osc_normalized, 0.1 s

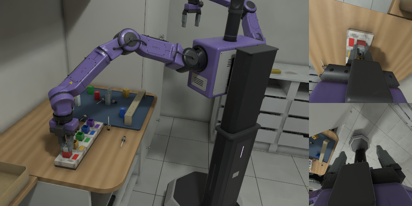R 464 -103 418, 0 0 -100, 0 -100 0, 94. L 60 804 75, 0 0 -100, 68 74 0, 21. Base. Camera -778 986 704, 73 -51 -46, -54 -84 6

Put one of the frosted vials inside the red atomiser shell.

[0.000, 0.000, 0.000, 0.000, 0.000, 0.000, -1.00, 0.000, 0.000, 0.000, 0.000, 0.000, 0.000, 0.24, 0.000, 0.000, 0.000]
